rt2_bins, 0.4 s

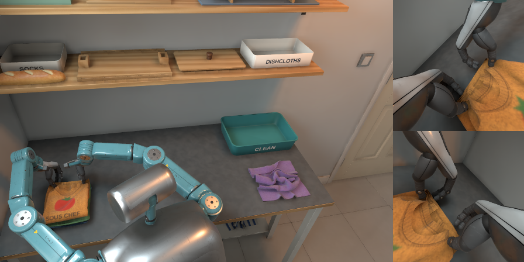R 662 99 862, -24 16 -96, 96 -9 -25, 30, tips 15 25 124, 21 69 125, 4 69 125. L 703 205 863, -30 4 -95, -67 70 24, 19, tips 15 -32 124, 21 -67 125, 4 -65 125. Base. Camera -342 264 1950, 59 -49 -64, -59 -80 7

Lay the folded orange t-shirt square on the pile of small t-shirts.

0 140 123 127 121 113 130 177 128 128 128 128 128 128 128 128 128 140 123 127 121 113 130 185 128 134 128 128 128 129 128 125 128 128 128 128
